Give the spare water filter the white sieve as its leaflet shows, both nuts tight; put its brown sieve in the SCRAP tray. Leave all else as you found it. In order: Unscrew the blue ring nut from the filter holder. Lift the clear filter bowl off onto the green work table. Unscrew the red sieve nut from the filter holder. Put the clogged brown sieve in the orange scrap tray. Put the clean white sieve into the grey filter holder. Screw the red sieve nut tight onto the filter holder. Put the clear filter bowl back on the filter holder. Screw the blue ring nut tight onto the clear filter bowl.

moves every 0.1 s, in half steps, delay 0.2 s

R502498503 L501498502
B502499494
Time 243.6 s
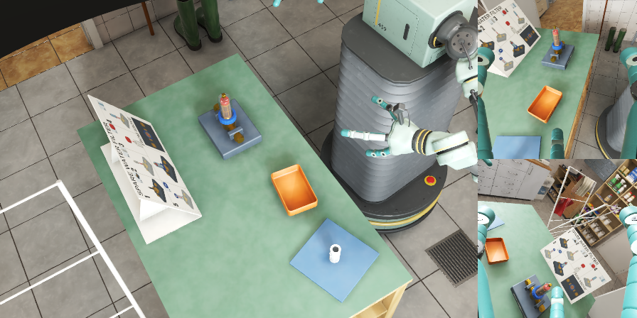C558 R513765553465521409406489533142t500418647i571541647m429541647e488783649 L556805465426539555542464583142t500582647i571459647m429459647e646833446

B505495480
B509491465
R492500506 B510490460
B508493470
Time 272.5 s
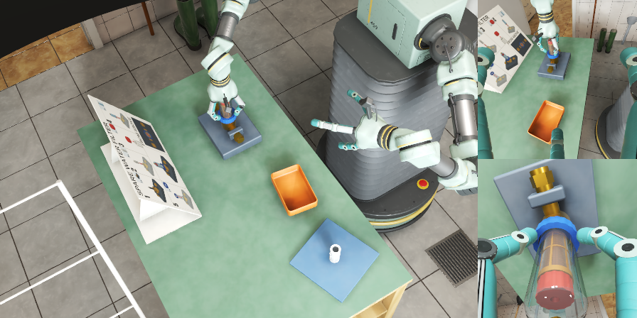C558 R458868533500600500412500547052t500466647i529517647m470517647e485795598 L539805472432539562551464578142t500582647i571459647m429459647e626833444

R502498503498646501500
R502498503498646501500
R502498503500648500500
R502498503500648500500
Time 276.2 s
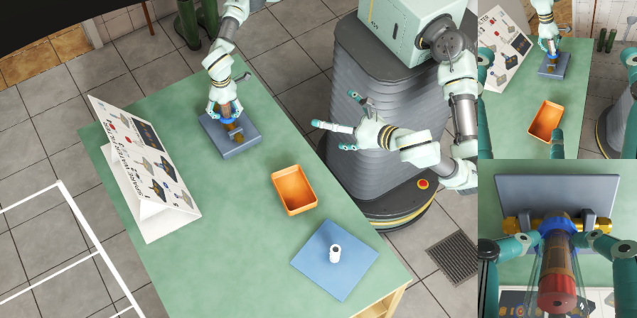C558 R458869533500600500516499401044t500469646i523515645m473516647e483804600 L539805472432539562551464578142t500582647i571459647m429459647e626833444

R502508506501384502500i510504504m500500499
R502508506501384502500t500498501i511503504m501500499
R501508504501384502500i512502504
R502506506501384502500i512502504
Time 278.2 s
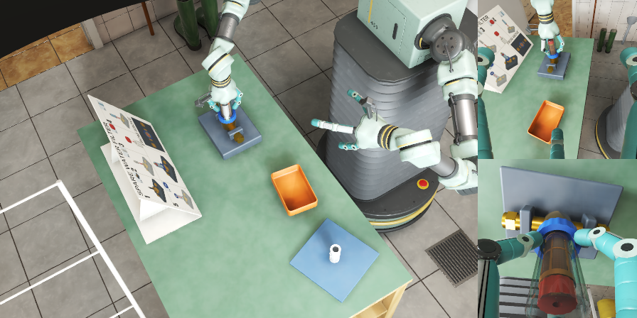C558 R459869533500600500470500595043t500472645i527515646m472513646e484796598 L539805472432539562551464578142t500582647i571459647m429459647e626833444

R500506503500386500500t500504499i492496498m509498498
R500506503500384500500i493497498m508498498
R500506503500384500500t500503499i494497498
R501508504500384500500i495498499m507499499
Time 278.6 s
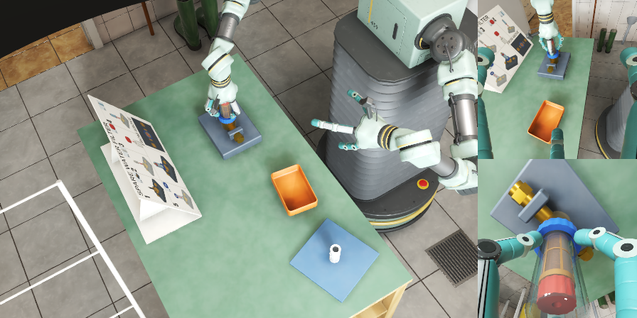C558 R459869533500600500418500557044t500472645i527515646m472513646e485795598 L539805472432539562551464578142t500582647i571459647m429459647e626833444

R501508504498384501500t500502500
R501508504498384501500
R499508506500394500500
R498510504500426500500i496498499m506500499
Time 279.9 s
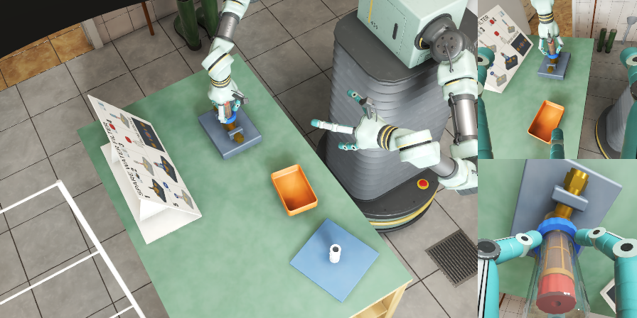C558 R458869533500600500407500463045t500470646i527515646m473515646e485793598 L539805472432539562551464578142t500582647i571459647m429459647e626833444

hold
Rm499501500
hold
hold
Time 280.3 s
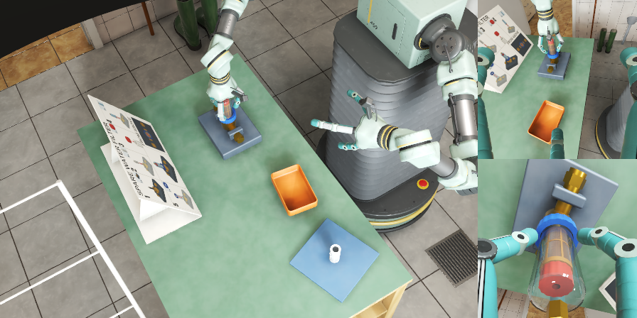C558 R458866534500600500407500463052t500466646i529517647m470517646e485792598 L539805472432539562551464578142t500582647i571459647m429459647e627833444

Rt500504500i495497500m504498500
Rt500511500i490494500m510494500
Rt500511500m510494500
Rt500503499i495497498m505497498
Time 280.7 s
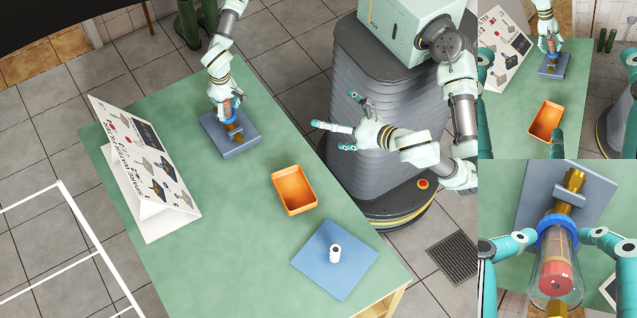C558 R458866533500600500407500463045t500470646i526515647m473516647e485792598 L539805472432539562551464578142t500582647i571459647m429459647e627833444

Rt500509496i487493494m511493495
Rt500517492i478487487m521487488
R502494503t500521490i475485485m525486486
R502482503t500520491i476486486
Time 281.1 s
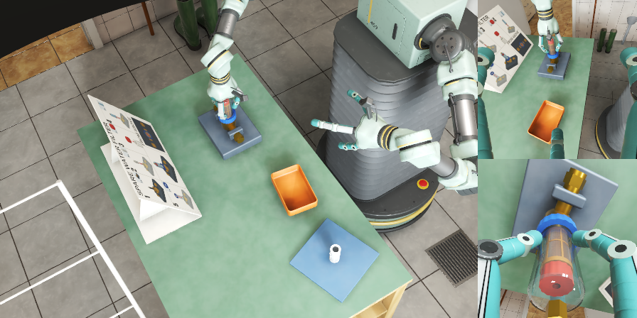C558 R458866533500600500407500463038t500472646i522513646m477513646e485792598 L539805472432539562551464578142t500582647i571459647m429459647e627833444

R502466503
R502440503500502500500
R502418503500510500500
R502402503500538500500
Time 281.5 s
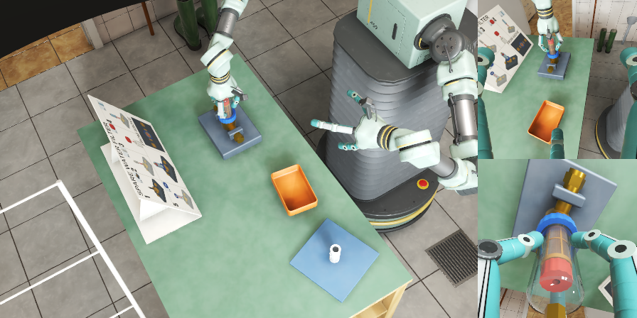C558 R458863533500600500407500463036t500473646i522513646m477513646e485789598 L539805472432539562551464578142t500582647i571459647m429459647e627833444

R502398503500568500500
R502396503500588500500
R503398510500598500500
R509408533500600500500
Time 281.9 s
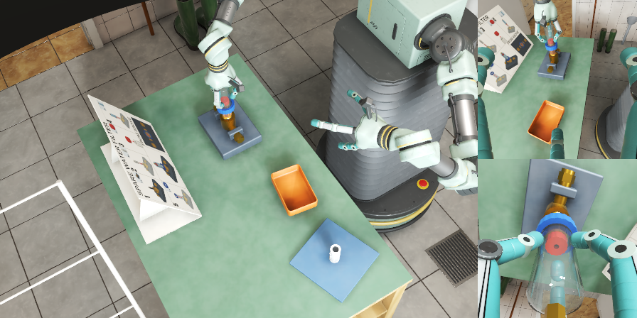C558 R458847533500600500401500486036t500473646i522513646m477513646e488780598 L539805472432539562551464578142t500582647i571459647m429459647e627833444

R518424564500600500500
R526450603502600499500
R532474631500600500500
R537490647499600498500i477485487m523485486
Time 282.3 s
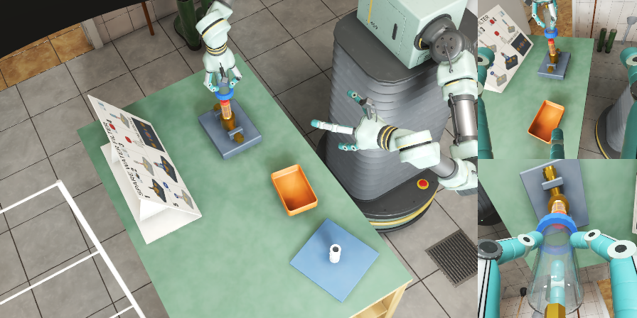C558 R460833539500600500409500542036t500473646i522513646m477513646e489771607 L539805472432539562551464578142t500582647i571459647m429459647e627833444

R538502649499600498500
R536526635499600498500
R531558612502600499500
R520598570502602499500
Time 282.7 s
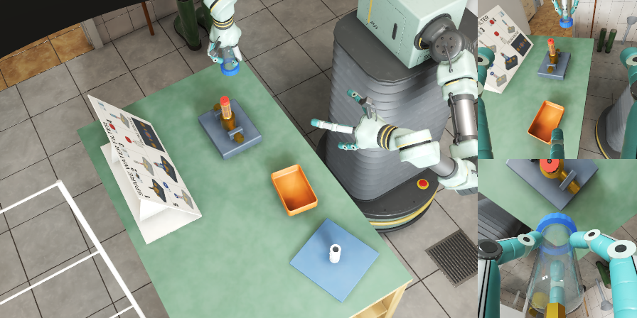C558 R466832562500600500446500584036t500473646i522512646m478513645e487770633 L539805473432539562551464578142t500582647i571459647m429459647e627833444

R509626536502602499500
R504646512502602499500
R502648503500598500500
R504638502500592500500
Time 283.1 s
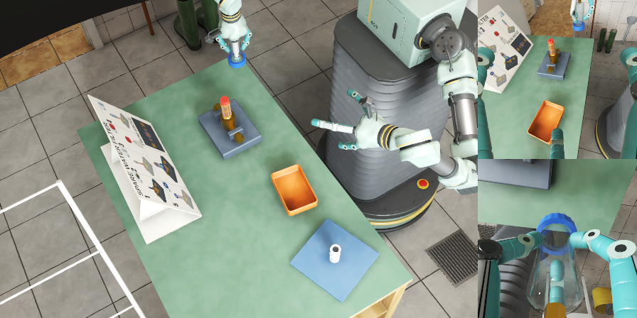C558 R468851574500600500509500600036t500473646i522512646m478513645e484782642 L539805472432539562551464578142t500582647i571459647m429459647e627833444

R504618502498580501500
R502586503498560501500
R502558503498540501500
R501528502500522500500
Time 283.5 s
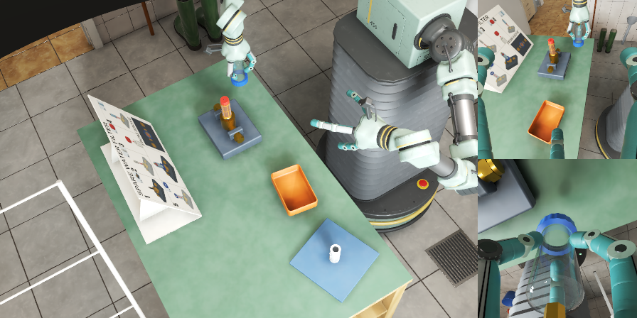C558 R469871574500600500551499586036t500473646i522512646m478513645e481795641 L539805472432539562551464578142t500582647i571459647m429459647e627833444

R501512502
hold
hold
hold
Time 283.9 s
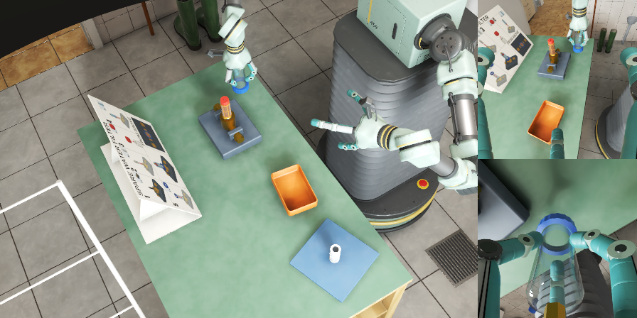C558 R469877574500600500562499578036t500473646i522512646m478513645e481798641 L539805472432539562551464578142t500582647i571459647m429459647e627833444

R501506502
R501518502498500501500
R501538502
R501550502
R501550502
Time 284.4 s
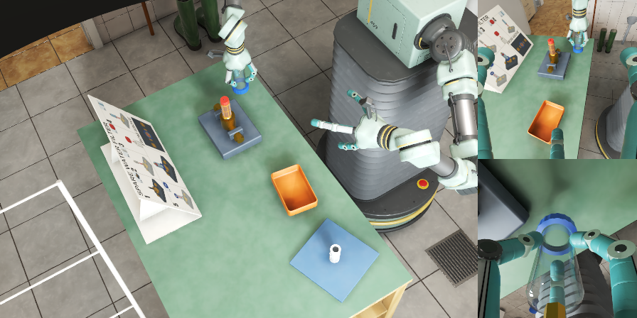C558 R469879574500600500562500579036t500473646i522512646m478513645e481800641 L539805472432539562551464578142t500582647i571459647m429459647e627833444

R501540502
R501528502t500520491i478485487m522485487
R501520502500500503500
R501514502
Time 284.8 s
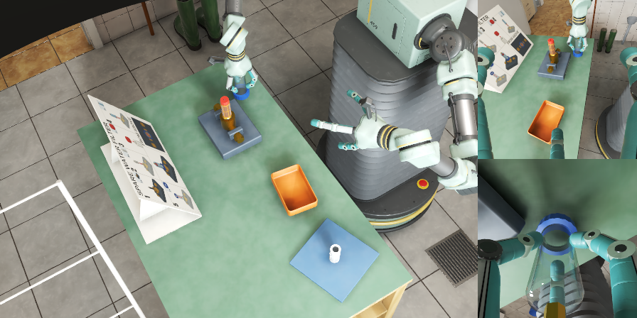C558 R469887574500600500562500578036t500473646i522512646m478513645e481805640 L539805472432539562551464578142t500582647i571459647m429459647e627833444

R501508502
hold
R501500502
hold
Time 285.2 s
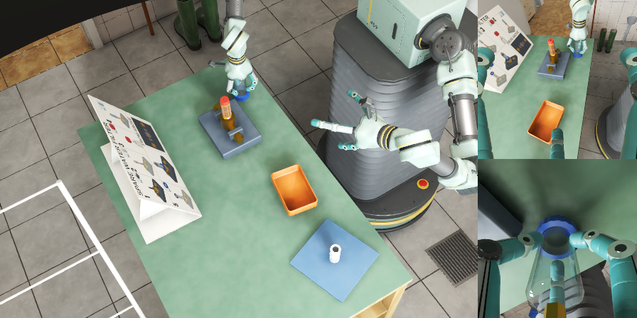C558 R469889574499600500562501578036t500473646i522512646m478513645e480806639 L539805472432539562551464578142t500582647i571459647m429459647e627833444

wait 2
Rt500515493i482489491m517488491
Rt500505498i494496498m506496498
Rt500499500i501500500m499500500
Rt500498500i502501500m498501500
Rt500497500i502502500m497502500
Rt500497500i503502500m497502500
Rt500495500i506504500m495503500
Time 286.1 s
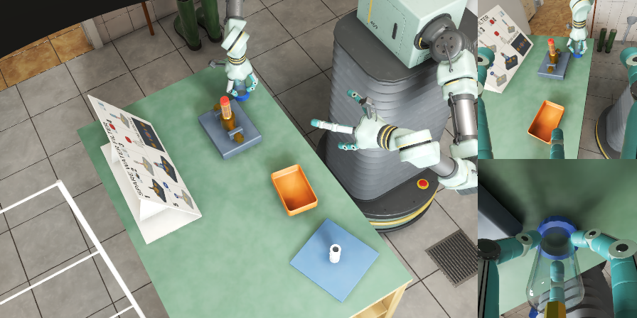C558 R469890574499600500562501578042t500470646i524513646m475514646e480806639 L539805472432539562551464578142t500582647i571459647m429459647e627833444

Rt500497501m496502501
Rm497502501
hold
Rt500499500
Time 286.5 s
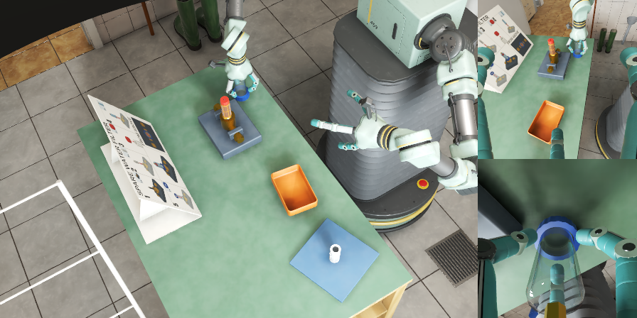C558 R469890574499600500562501578052t500466647i530517646m471517646e480806639 L539805472432539562551464578142t500582647i571459647m429459647e627833444

Ri500500501
R501494504500502500500
R501478504500514500500
R501454502499530498500
R501414502499558498500
R503380500499582498500
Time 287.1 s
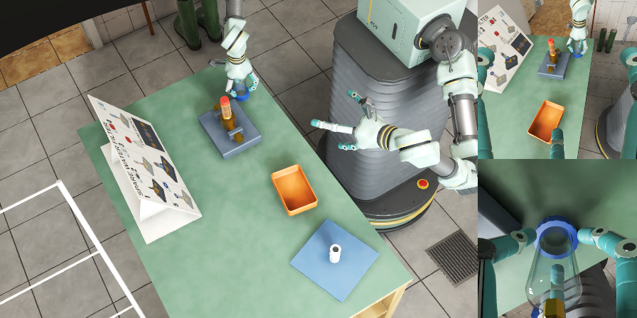C558 R468886574499600500570501572054t500465647i530517647m470517647e481805640 L539805472432539562551464578142t500582647i571459647m429459647e627833444

R501356502500598500500
R502346499500606500500
R499348488502608499500m499500500
R494356472500608497500
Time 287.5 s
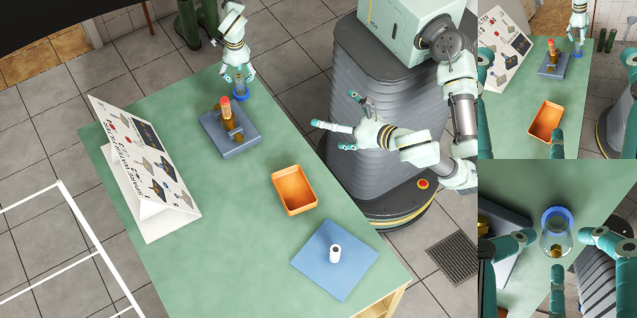C558 R468866574499600500595501532053t500465647i530517647m470517647e482795643 L539805472432539562551464578142t500582647i571459647m429459647e627833444

R486388434500608497500
R475426396499608498500
R470464368500608500500
R467484358500608500500
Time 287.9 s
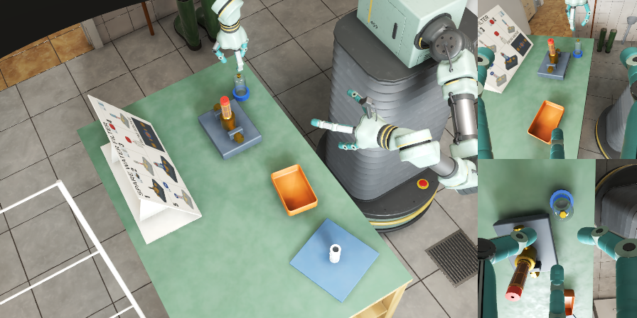C558 R465845562500600500593500463054t500465647i530517647m470517647e482786634 L539805473432539562551464578142t500582647i571459647m429459647e627833444

R469494364500600500500
R473496380500588500500
R480498413500566503500
R487498442500546503500
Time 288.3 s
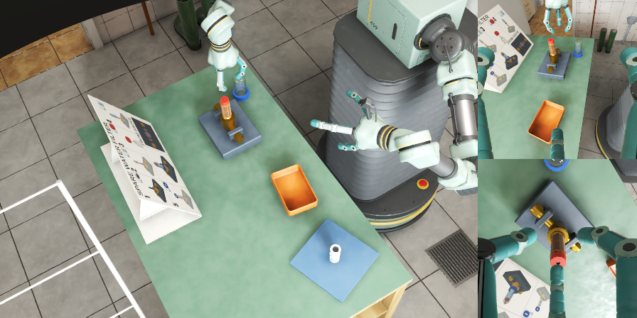C558 R460844541501600500563500422054t500465647i530517647m470517647e483787608 L539805472432539562551464578142t500582647i571459647m429459647e627833444

R494498472498526501500
R497498490
hold
hold
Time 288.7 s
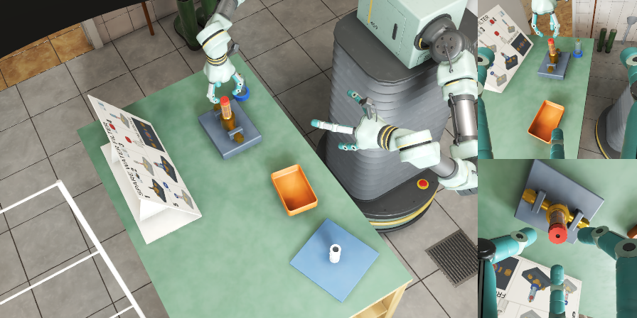C558 R459844533501600500545500411054t500465647i530517647m470517647e485788599 L539805472432539562551464578142t500582647i571459647m429459647e627833444

hold
R502502503500512500500t500504500i495498500m504498500
R502506503501530502500t500505500i495497500
R502512503501558502500t500505500i495497500m505498500
R501518504498582501500t500505500i496498500m504498500
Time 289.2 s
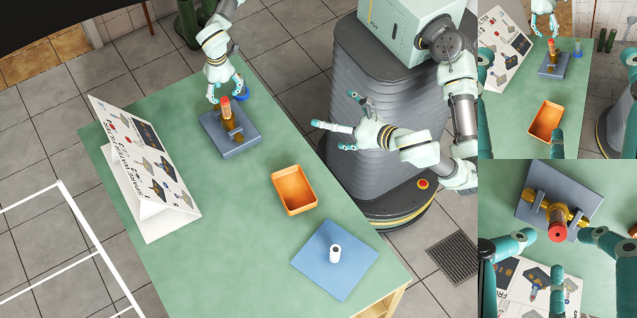C558 R458844533501600500542500409050t500467647i528516647m471516647e485789599 L539805472432539562551464578142t500582647i571459647m429459647e627833444

R501522504498598501500t500502500i497498499
R501524504498606501500t500509497i488493495m511493496
R501524504500608500500t500503499i495497498m504498498
R502524503500606500500t500510497i488493495m512493495
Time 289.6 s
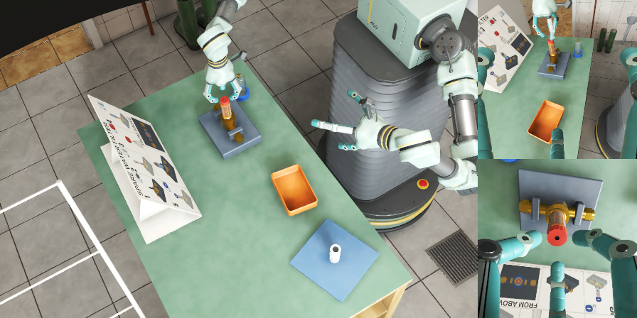C558 R458848533500600500497500400040t500472646i523513647m476514647e485792600 L539805472432539562551464578142t500582647i571459647m429459647e627833444

R502520503500592500500t500497502i505503503m496502502
R502516503498574501500i506504503
R502512503498558501500i509506504e497544492
R502510503500546500500e499558488
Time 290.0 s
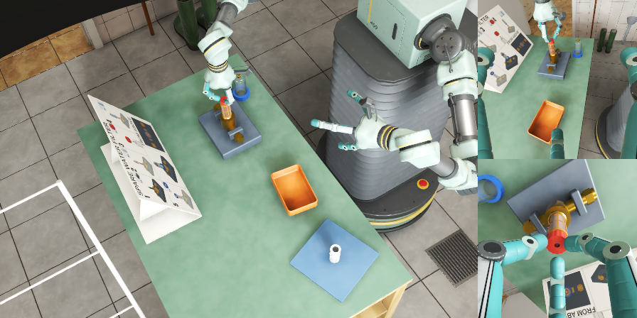C558 R458852533500600500443500418025t500477645i516509644m482510644e484796600 L539805472432539562551464578142t500582647i571459647m429459647e627833444

R501508504500534500500i502501500e500564487
R501504504500522500500e502546489
hold
hold
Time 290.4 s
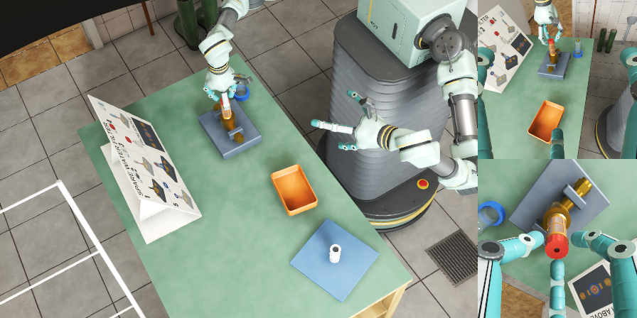C558 R458854534500600500423500436037t500473647i523513647m477513646e483805599 L539805472432539562551464578142t500582647i571459647m429459647e627833444

hold
hold
Rt500501500
Rt500510500i492496500m508496500
Rt500503499i498499499m502499499
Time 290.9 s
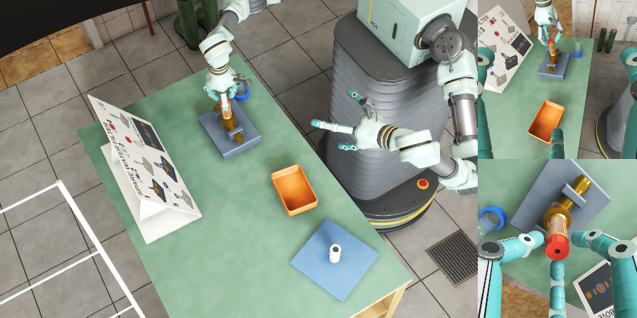C558 R458854534500600500422500438037t500473647i523513646m477513646e483806599 L539805472432539562551464578142t500582647i571459647m429459647e627833444

Rt500507498i492495497m508495497
Rt500501500i496497500m504498500
Rt500499500i498499501m502499501
Rt500501499i500500501m500501500
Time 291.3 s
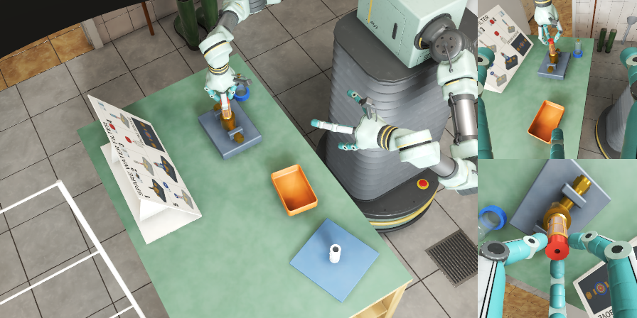C558 R458854534500600500422500438025t500479646i518510645m482510645e483806599 L539805472432539562551464578142t500582647i571459647m429459647e627833444

Rt500507497i494497496m506497496
Rt500512496i488493493m512493493
R501498502500470500500t500512495i486492492m514492493
R501496502500424500500
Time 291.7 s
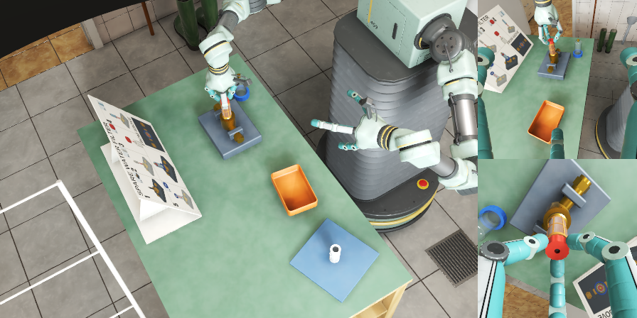C558 R458854534500600500422500438022t500481646i517510645m484509645e483806599 L539805472432539562551464578142t500582647i571459647m429459647e627833444

R501496502500382500500t500511495
R501496502500362500500
R501496502500356500500m514494493
R502496503500354500500
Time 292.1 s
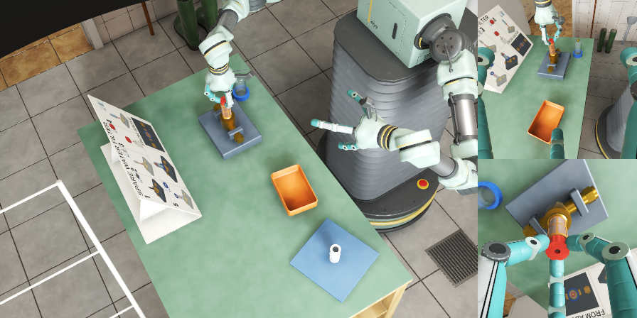C558 R458854533500600500475500403021t500481646i516510645m484508645e483804599 L539805472432539562551464578142t500582647i571459647m429459647e627833444

R502496503500352500500
R502496503500352500500
R502496503500352500500
R501496504500352500500
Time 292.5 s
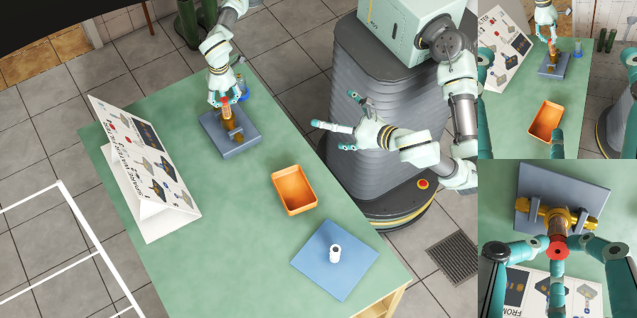C558 R458854533500600500547500412021t500481645i516510645m484509645e483799600 L539805472432539562551464578142t500582647i571459647m429459647e627833444

R501496504500352500500
R501496504500354500500
R501496504501354502500
R501496504501354502500
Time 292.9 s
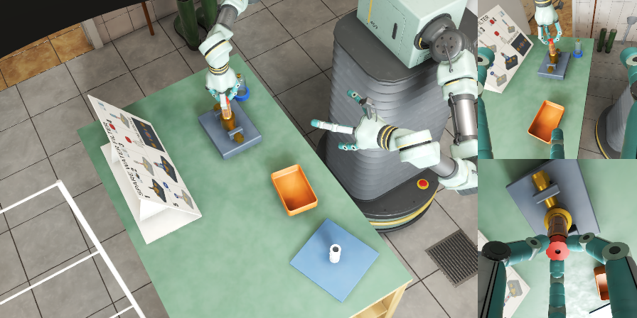C558 R459854533500600500597500477021t500482645i516510645m484509645e484796600 L539805472432539562551464578142t500582647i571459647m429459647e627833444

R501496504501352502500
R500496503500352500500i488490493m514495493
R500496503500352500500
R500496503500352500500e503496488
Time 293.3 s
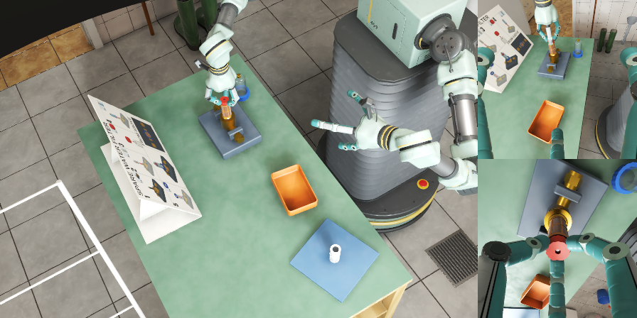C558 R459854533499600500582500557021t500482645i516510645m484509645e484793600 L539805472432539562551464578142t500582647i571459647m429459647e627833444

R501496504501352502500
R498496504501352502500
R498496504501354502500
R498496504500354500500
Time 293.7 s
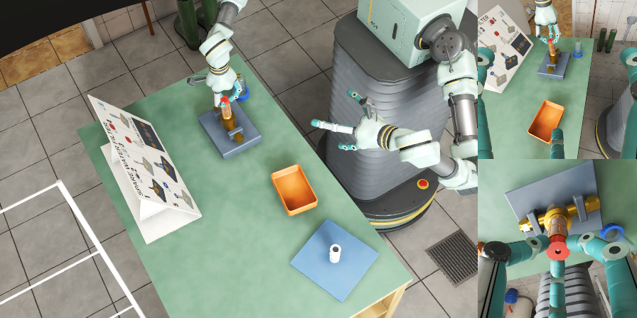C558 R459854533499600500511500599021t500482645i516510645m484510645e485791600 L539805472432539562551464578142t500582647i571459647m429459647e627833444

R498496504500354500500
R498496504500352500500
R498496504501352502500
R498496501501352502500
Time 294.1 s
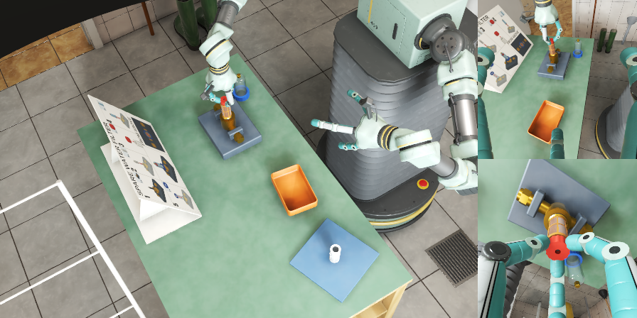C558 R459854534500600500426500567021t500482645i516510645m484509645e485789599 L539805472432539562551464578142t500582647i571459647m429459647e627833444

R498494501500352500500
R498494501500354500500
R498496501500382500500
R500496503500428500500t500511495i488492494
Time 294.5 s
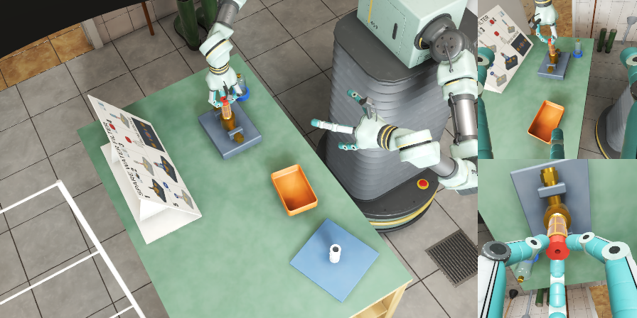C558 R459854534500600500401500489021t500481646i516509645m484509645e486787599 L539805472432539562551464578142t500582647i571459647m429459647e627833444

hold
hold
hold
hold
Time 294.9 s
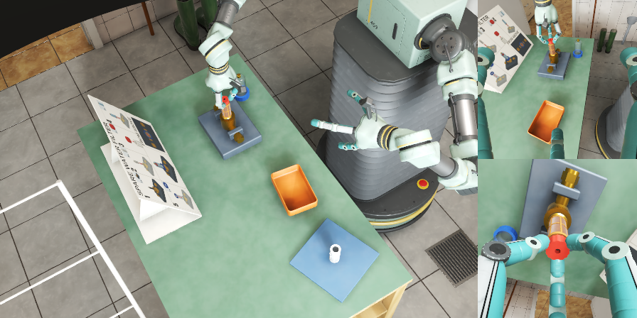C558 R459854534500600500405500468021t500481646i517509645m484509645e486787599 L539805472432539562551464578142t500582647i571459647m429459647e627833444

Rt500508496i491495495m510497496
Rt500502499i497498499m503499499
Rt500499500i501500500m499500500
R501496502t500498500i502501500m498501500
Rt500498500i503502500m498502500
hold
Rm499501500
hold
R502498503500510500500
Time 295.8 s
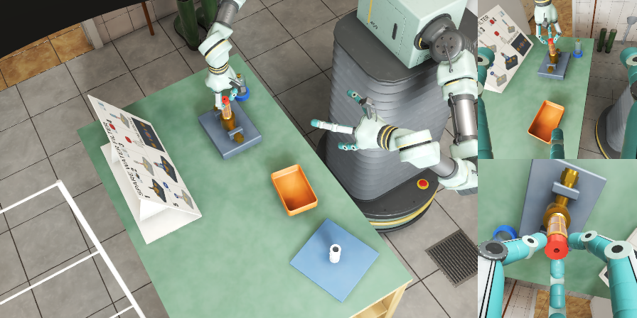C558 R458854533500600500405500468029t500477646i520511646m481511645e486787599 L539805472432539562551464578142t500582647i571459647m429459647e627833444

R502498503498554501500
R502498503498600501500
R501498504498636501500
R501498504500650500500t500499500e499518496
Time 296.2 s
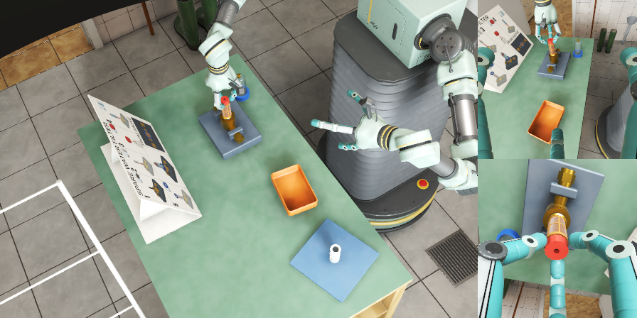C558 R459854533500600500400500491029t500478646i520512646m481511645e486787599 L539805472432539562551464578142t500582647i571459647m429459647e627833444

R501498504500654500500t500498500i501501500m498501500
R502498503498654501500m498501501
R501496502498654501500m498501501
R502498503498654501500t500499501i501501501m498501501
